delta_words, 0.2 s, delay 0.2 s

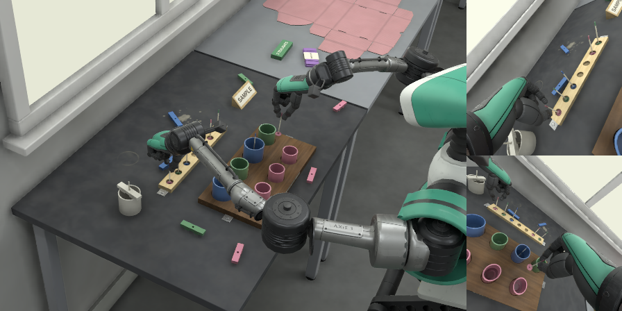R 197 1026 1390, -9 99 4, -88 -10 47, 0, tips 15 39 124, 16 54 125, 7 43 72, -9 40 64, -22 39 58. L -93 1116 1271, -4 100 7, 53 9 -85, 5, tips 15 -32 125, 15 -61 125, 6 -43 75, -10 -40 66, -22 -39 60. Base. Camera 1191, 4 65 76, 100 -7 0

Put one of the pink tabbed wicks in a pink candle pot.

R right 37 down 36 near 7 tipright 1t500501499i500498499m500500500r500500500l500500500 L down 1 open 1t500500500i500500500m500500500r500500500l500500501 B500500500
